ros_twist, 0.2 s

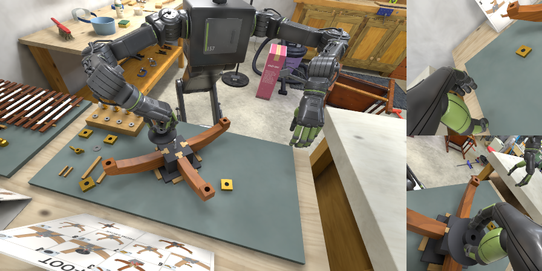R 464 -324 946, -1 3 -100, -3 100 3, 26, tips 15 27 124, 24 67 125, 6 69 125, -10 43 56, -22 42 51. L 585 104 943, 1 1 -100, -86 51 0, 59, tips 15 -10 124, 21 -83 125, 4 -84 125, -12 -84 122, -27 -83 111. Base. Camera 922 -345 1385, -65 24 -72, 28 96 7

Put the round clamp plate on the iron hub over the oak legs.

right_twist: {linear: {x: 0.017, y: 0.117, z: -0.034}, angular: {x: -0.06, y: -0.05, z: 0.58}}
right_gripper: {position: 0.011}
right_thumb: {thumb_x: 0.000, thumb_y: 0.000, thumb_z: 0.000}
right_index: {index_x: 0.000, index_y: 0.000, index_z: 0.000}
right_middle: {middle_x: 0.000, middle_y: 0.000, middle_z: 0.000}
right_ring: {ring_x: 0.000, ring_y: 0.000, ring_z: 0.000}
right_little: {little_x: 0.000, little_y: 0.000, little_z: 0.000}
left_twist: {linear: {x: 0.000, y: 0.000, z: 0.000}, angular: {x: 0.00, y: 0.00, z: 0.00}}
left_gripper: {position: 0.059}
left_thumb: {thumb_x: 0.000, thumb_y: 0.000, thumb_z: 0.000}
left_index: {index_x: 0.000, index_y: 0.000, index_z: 0.000}
left_middle: {middle_x: 0.000, middle_y: 0.000, middle_z: 0.000}
left_ring: {ring_x: 0.000, ring_y: 0.000, ring_z: 0.000}
left_little: {little_x: 0.000, little_y: 0.000, little_z: 0.000}
cmd_vel: {linear: {x: 0.000, y: 0.000}, angular: {z: 0.00}}
